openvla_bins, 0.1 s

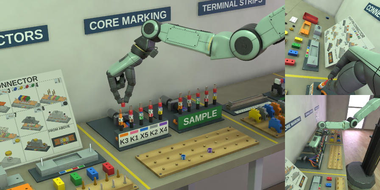R -72 12 1675, 4 95 30, -100 6 -6, 0, tips 19 43 149, 22 65 150, 8 54 75, -14 52 67. Base. Camera 804, -3 -93 -37

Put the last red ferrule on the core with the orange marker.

126 128 128 128 128 128 1 128 128 128 128 128 128 128 128 128 128 128 128 128 128 128
